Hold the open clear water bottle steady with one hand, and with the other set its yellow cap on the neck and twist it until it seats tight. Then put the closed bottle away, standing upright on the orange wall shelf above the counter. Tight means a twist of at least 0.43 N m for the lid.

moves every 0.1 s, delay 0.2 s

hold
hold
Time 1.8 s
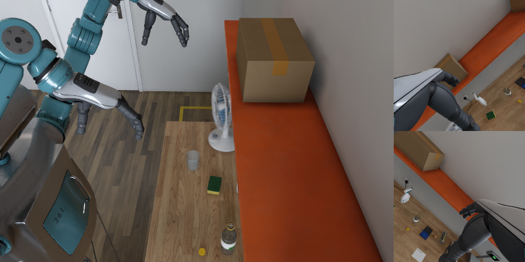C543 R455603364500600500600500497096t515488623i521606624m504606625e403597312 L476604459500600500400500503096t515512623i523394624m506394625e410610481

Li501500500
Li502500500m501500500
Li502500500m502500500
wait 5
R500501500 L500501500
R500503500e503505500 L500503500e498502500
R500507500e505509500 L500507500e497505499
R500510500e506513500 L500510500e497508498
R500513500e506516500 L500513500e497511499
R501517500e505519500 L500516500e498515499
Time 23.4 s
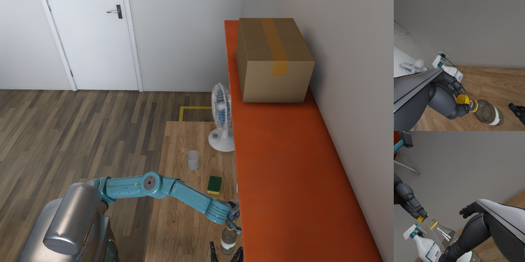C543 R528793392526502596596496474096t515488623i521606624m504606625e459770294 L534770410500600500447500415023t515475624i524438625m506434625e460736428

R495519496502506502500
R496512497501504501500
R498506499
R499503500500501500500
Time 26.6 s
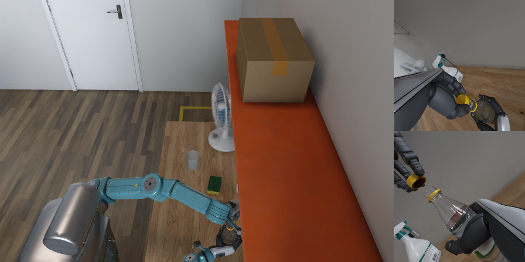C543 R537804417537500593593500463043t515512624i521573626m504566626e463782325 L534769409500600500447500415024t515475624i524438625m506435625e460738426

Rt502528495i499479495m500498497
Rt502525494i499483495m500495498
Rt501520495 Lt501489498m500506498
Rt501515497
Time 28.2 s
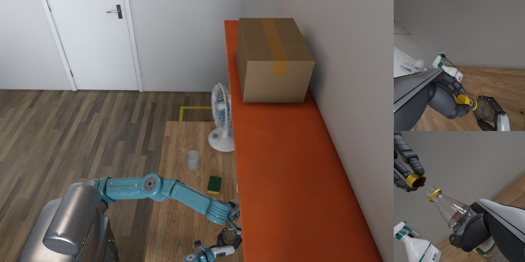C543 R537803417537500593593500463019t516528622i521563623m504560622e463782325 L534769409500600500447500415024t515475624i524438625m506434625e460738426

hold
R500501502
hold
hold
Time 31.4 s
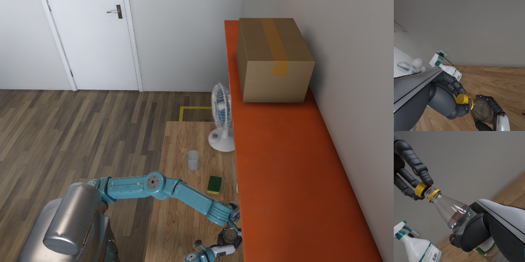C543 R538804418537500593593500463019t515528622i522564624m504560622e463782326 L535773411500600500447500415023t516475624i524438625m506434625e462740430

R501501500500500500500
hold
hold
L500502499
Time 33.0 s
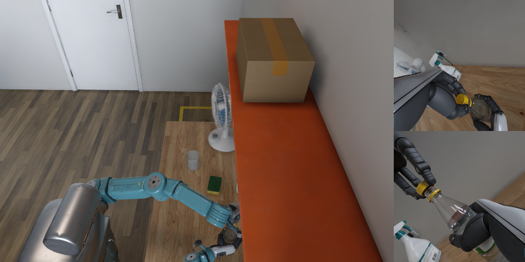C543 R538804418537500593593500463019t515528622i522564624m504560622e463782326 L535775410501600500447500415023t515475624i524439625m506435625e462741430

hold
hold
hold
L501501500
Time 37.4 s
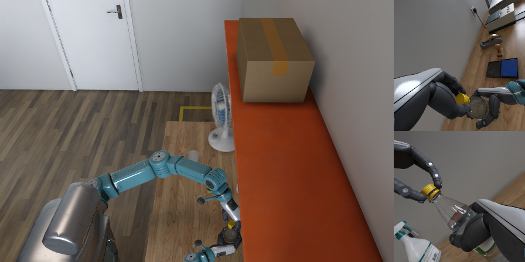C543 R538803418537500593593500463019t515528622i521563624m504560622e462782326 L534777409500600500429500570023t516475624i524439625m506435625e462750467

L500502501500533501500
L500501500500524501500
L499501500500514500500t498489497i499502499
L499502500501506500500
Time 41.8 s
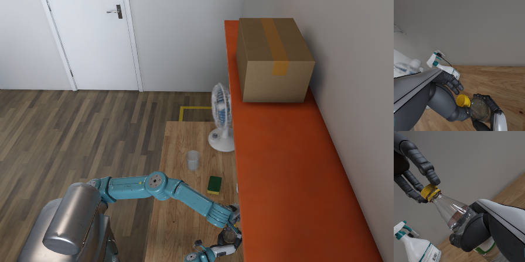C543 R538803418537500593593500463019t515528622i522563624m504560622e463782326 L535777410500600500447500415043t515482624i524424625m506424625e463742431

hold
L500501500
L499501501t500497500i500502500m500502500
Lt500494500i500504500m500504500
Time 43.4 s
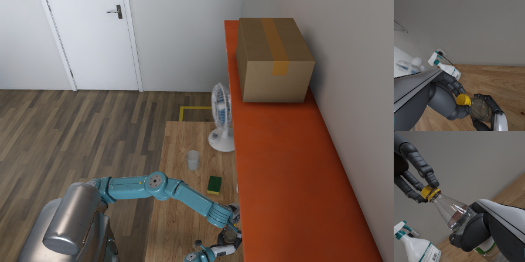C543 R538804418537500593593500463018t516528622i521563623m504560622e463782326 L535777410500600500447500415029t516478625i524437625m506432625e463742431

Lt500494499i500501500m500502500
hold
Lt500495499i499504499m500502499
Lt500494499
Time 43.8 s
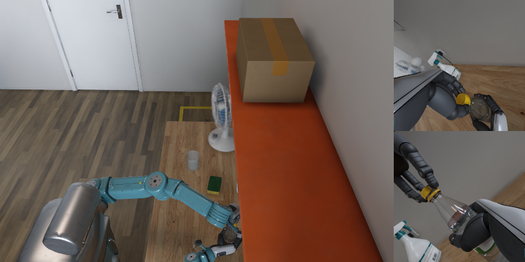C543 R538804418537500593593500463018t516528622i521563623m504560622e463782326 L535777410500600500447500415026t516476624i524436625m506433625e463742431

Lm500503499
L500500500500502500500t500493499
L500500500500509500500
L500500500500518500500
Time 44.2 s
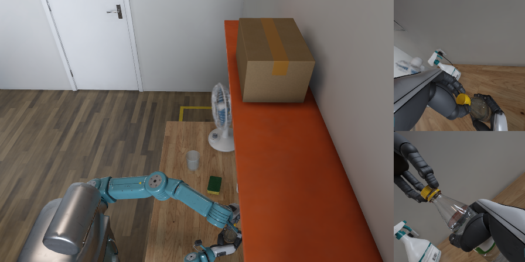C543 R538804418537500593593500463018t516528622i521563623m504560622e463782326 L535777410500600500447500415025t516476624i524436625m506434625e463742431

L500500500500530500500
L500500500500540500500i500504499e497494549
L499500500500544500500t500492498i499505499
Ri499489497 L499501500500544501500t500491498m500503499
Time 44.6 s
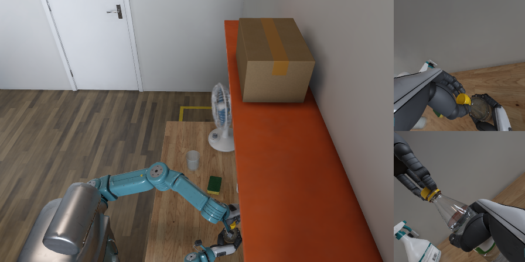C543 R538804418537500593593500463018t516528622i521563623m504560622e463782326 L535777410500600500422500437025t516475624i524436625m506434625e463741442

L500501500499545501500t499490498i499506499m500504499
L500501500499545501500t499491498
L499501500500545500500e498514525
L500501500500543500500
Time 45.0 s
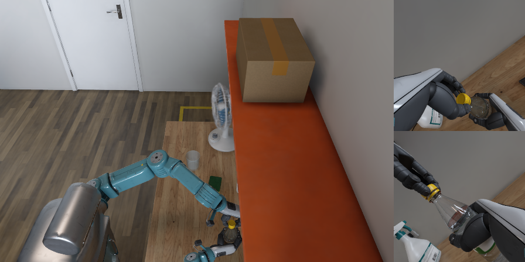C543 R538803418537500593593500463019t516528622i521563623m504560622e463782326 L535777410500600500400500497025t516475624i524436625m506434625e461742460

L500501501499535500500
L500501501499526500500
L500501500500514500500
L500501500500505501500
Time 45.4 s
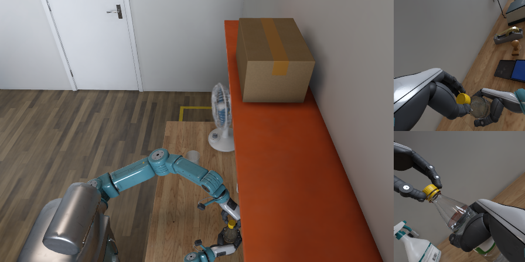C543 R538803418537500593593500463019t516528622i521563623m504560622e463782326 L534777410501600500413500550024t516475624i524436626m506434625e461748468

L500501500
hold
Lt499493499i499504499m500503499
Rt501514496 Lt500498500i500501500m500501500
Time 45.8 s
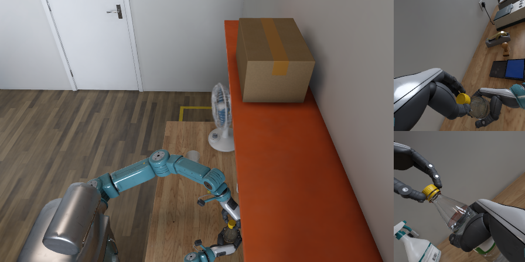C543 R538803418537500593593500463019t516528622i521563623m504560622e463782326 L534777410500600500418500557024t516475624i524437626m506434625e461750468

Lt500501500i500499500m500499500
Lt500501500i500499500m500498500
Lt500502500i500498500m500498500
Lt500502500i500498500m500497500
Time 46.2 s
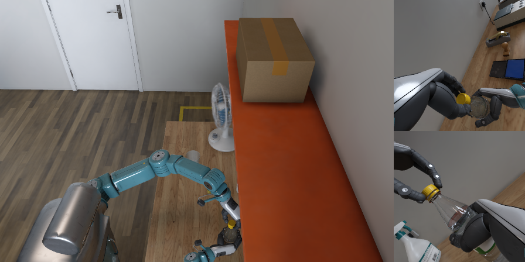C543 R538803418537500593593500463018t515528622i521563623m504560622e463782326 L534777410500600500418500557027t516476624i524435626m506433625e461750468

Lt500505500i500493500m500494500
Lt499506500i500488499m500492500
Lt499504500i500491500
Li500496500
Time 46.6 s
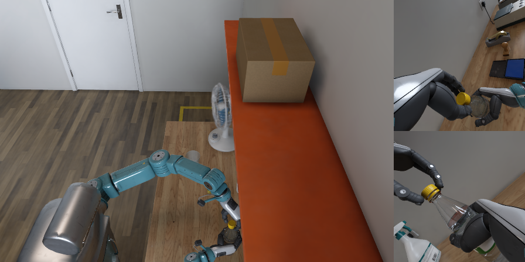C543 R538803418537500593593500463018t515528622i521563623m504560622e463782326 L534777410500600500418500557036t516480624i524430626m506428625e461750468

hold
L500499499
L500499499500498500500
L500499499500485500500e497491501
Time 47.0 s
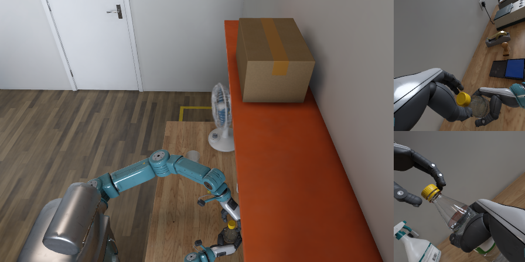C543 R538803418537500593593500463018t515528622i521563623m504560622e463782326 L534777410500600500418500557044t516483624i524424626m506424625e461750468

L500500500500470500500
L501500500500463500500
L501500500500462500500
L501500500500462500500
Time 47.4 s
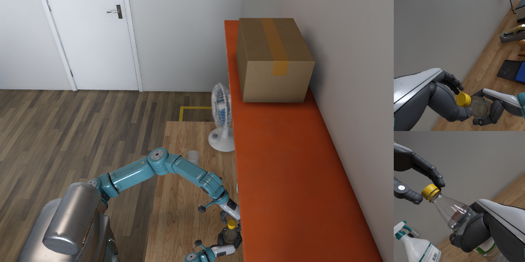C543 R538803418537500593593500463018t515528622i521563623m504560622e463782326 L534777410500600500405500532044t515483624i524424626m506424625e460747467

L501500500500464499500e502486476
L501500500500477499500
hold
hold
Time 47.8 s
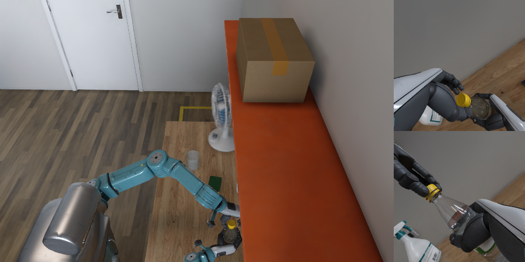C543 R538803418537500593593500463018t515528622i521563623m504560622e463782326 L535777410500600500402500480044t515483624i524424626m506424625e461742460

hold
L500500499
Lt500496500i500503500m500502500
Lt500491500i500509500m500508500
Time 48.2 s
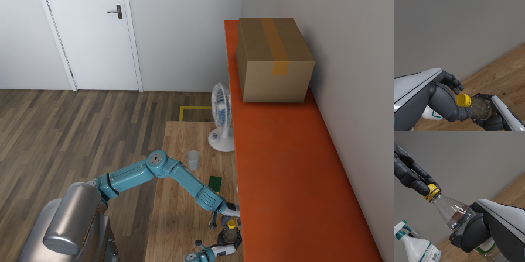C543 R538803418537500593593500463018t515528622i521563623m504560622e463782326 L535777410500600500403500477044t515483624i524424626m506424625e461741458

Lt500487500i500513500m500512500
Lt500488500i500512500m500512500
Lt500502500i500506500m500505500
Lt500494498i499502499m500502499
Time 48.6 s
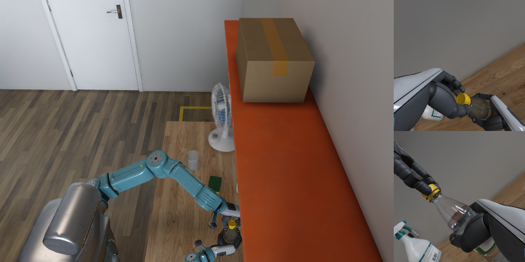C543 R538803418537500593593500463018t515528622i521563623m504560622e463782326 L535777410500600500403500478026t516475625i524434626m506433625e461741458

Lt501481494i499506497m500507496
Lt503470490i498511496m499511495
Lt503469488i498513495m499514494
Lt503469489i498514496m499515494
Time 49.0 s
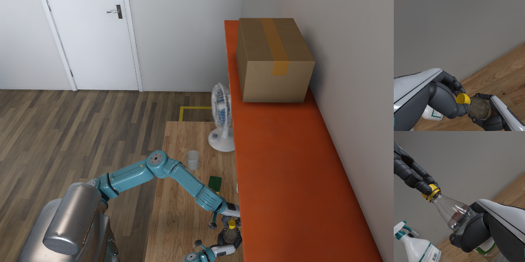C543 R538803418537500593593500463018t515528622i521563623m504560622e463782326 L535777410500600500403500478023t516473624i524437625m506434625e461741458

hold
hold
Lt502471489
L500500500500501500500t502473490i498512495m500514494
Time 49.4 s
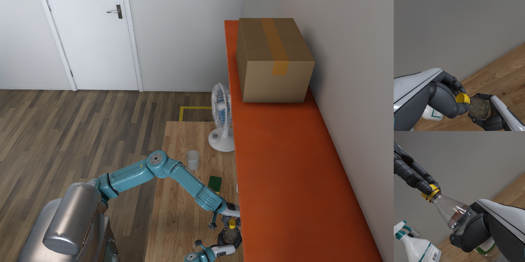C543 R538803418537500593593500463018t515528622i521563623m504560622e463782326 L535777410500600500403500478021t516472624i524437625m505434625e461741458

L500500500500507500500t502474491i498511496
L500500500500514500500t501475491m500513495
L500500501500518500500
L500500501500519500500
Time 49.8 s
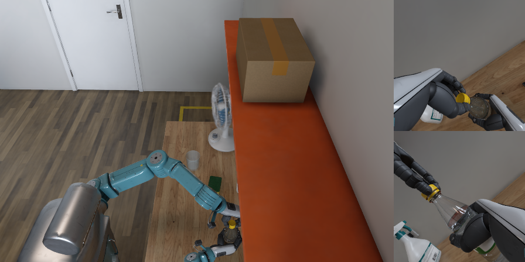C543 R538803418537500593593500463018t515528622i521563623m504560622e463782326 L535777410500600500401500484022t516472624i524437625m506434625e461741459

L500500501500520500500
L500500502500519500500
L500500503500519500500
L501500502500518500500
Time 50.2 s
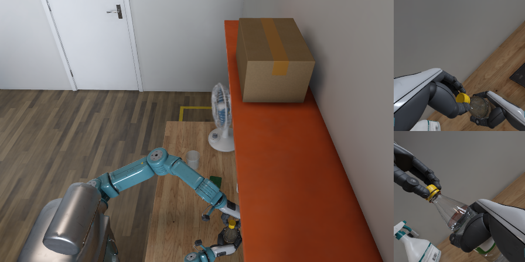C543 R538803418537500593593500463018t516528622i521563623m504560622e463782326 L534777410500600500401500513022t516472624i524437625m506434625e460744464

L501500501500511500500
L501500501500504500500
hold
Rt501513497 Lt497475491
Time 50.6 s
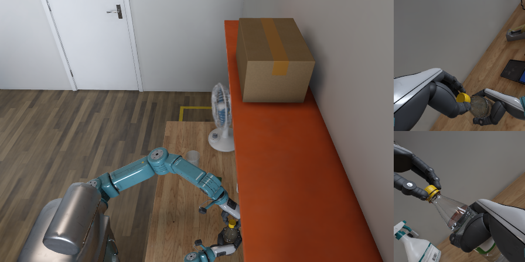C543 R538803418537500593593500463018t516528622i521563623m504560622e463782326 L535777411500600500405500532022t519472624i524437625m505435625e460746467

L500500500500501500500
L500501500500507500500
L501501501500514500500
L501500502500517500500t495475491
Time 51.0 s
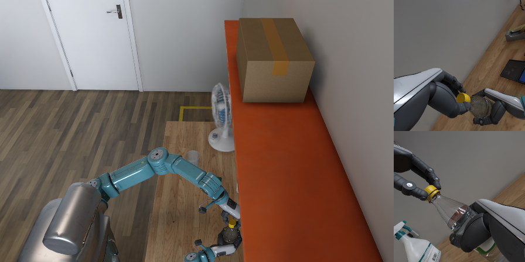C543 R538803418538500593593500462018t515528622i521563623m504560622e463782326 L535777411500600500406500533022t519472624i524437625m505435625e460746468

L501500501500516500500
L501500500500511500500
L501501500
Lt492475491m501510495
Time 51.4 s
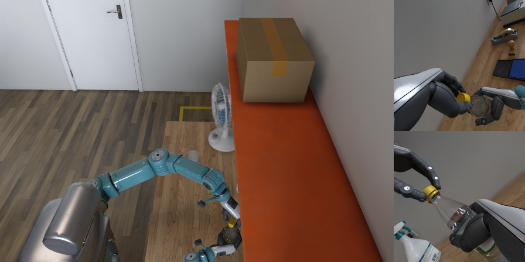C543 R538803418538500593593500462018t515528622i521563623m504560622e463782326 L535777411500600500415500553021t520472624i524437625m505435625e461749468

hold
hold
L501500501500505500500t491474491
L501500501500509500500
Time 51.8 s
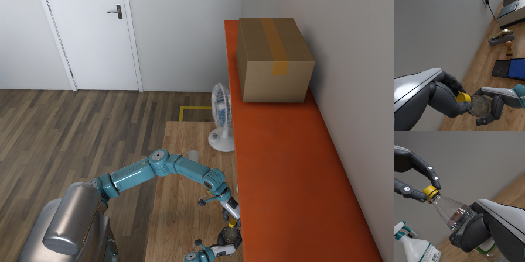C543 R538803418538500592592500462018t515528622i521563623m504560622e463782326 L535777411500600500416500554021t520472624i524437625m506435624e461749468

L501501500500511500500t490473490m500511496
L501501500500511500500
Le501499498
L501501501500503500500
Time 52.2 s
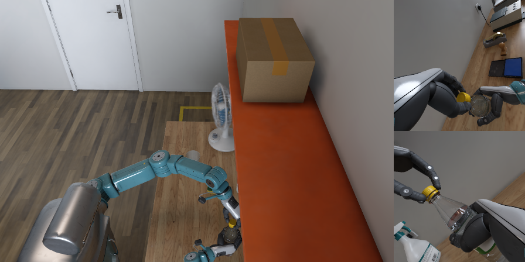C543 R538803418538500592592500462018t515528622i521563623m504560622e463781326 L535777411500600500422500563022t520473625i524436625m506435625e462750467

Lt489473490i498513496
hold
L500500500500502500500
L500500500500507500500
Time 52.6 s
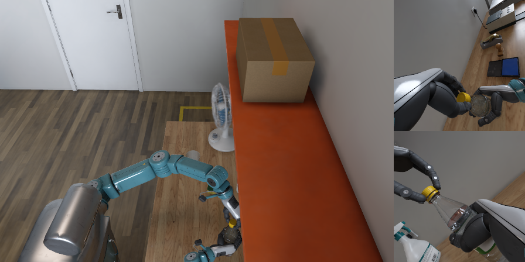C543 R538803418538500592592501462018t516528622i521563623m504560622e463782326 L535777411500600500425500566022t519473625i524436625m506436625e462750467

L501501500500511500500t489474490m501510496
L501501500500509500500
Rt500513497
hold
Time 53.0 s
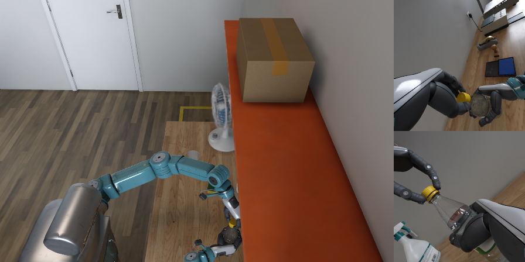C543 R538803418539500592592501461018t516528622i521562623m504560622e463782326 L535777411500600499430501572022t519473624i524435625m506436625e462751466

hold
Lt495487496i499507498m500505498
Lt501500500i500501500m500501500
Lt500501500i500499500m500499500
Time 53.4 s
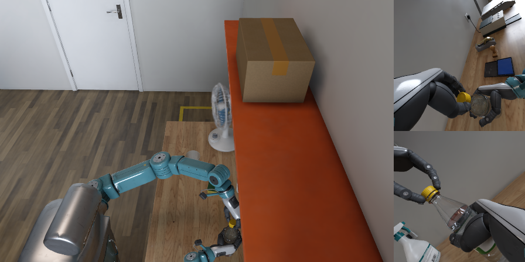C543 R538803418539500592592501461018t516528622i521562623m504560622e463782326 L535777411500600499431501573023t519473624i524435625m507436625e462751465

Lt498501500i500498500m500498500
Lt497501500i500498500m500497500
Lt498501500i500497500m500497500
Lt497506499i500492500m500492500
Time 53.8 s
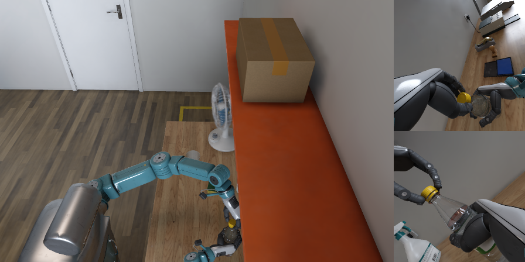C543 R538803418538500593593501462018t515528622i521562623m504560622e463782326 L535777411500600500432500573027t520476625i524433626m506434625e462751465

Lt495506499i500493500
Lt495504499
Lt498500500
L501498500t500503500i499495499m500495500
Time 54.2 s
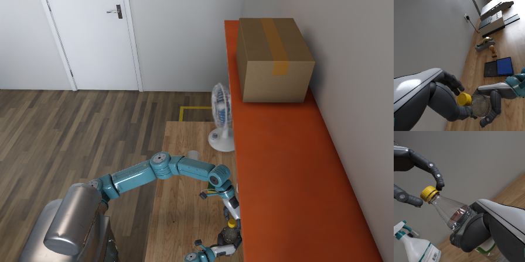C543 R538803418537500593593500463018t515528622i521562623m504560622e463782326 L535777411500600500432500573040t516482624i524426626m506427625e462751465

L501494501t500507501i499492500m500491501
L500489500t500504500i500495500m500495500
R500501500 L500485500t500507500i500493500m500493500
L500486500t500508500i500492500m500492500
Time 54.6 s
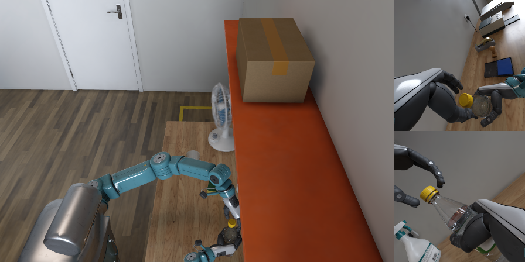C543 R538803418537500593593500463018t515528622i521562623m504560622e463782326 L536776411500600500432500574051t515486625i524420625m506420625e462751465

L500493500
hold
hold
hold
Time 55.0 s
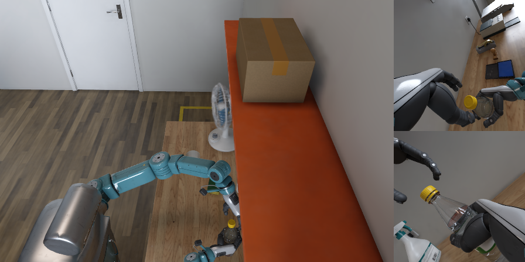C543 R538803418537500593593500463018t514528622i521562623m504560622e463782326 L535771411500600500432500574067t515494625i524412626m507412625e462748463

L495494506
L489489512
L481486520500498500500
L474487527e484493535
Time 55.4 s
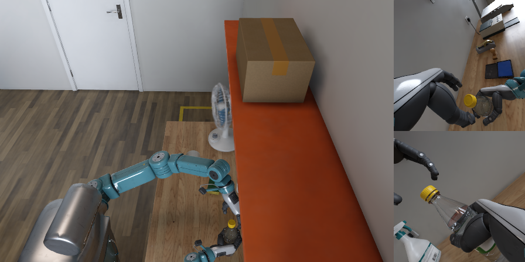C543 R538803418537500593593500463018t515528622i521562623m504560622e463782326 L534770413500600500432500574068t515495625i524411625m507411625e462748464

L469492533500497501500
L466498535500497501500
R499497501 L466503535500496501500
R498493500 L466504535500496500500
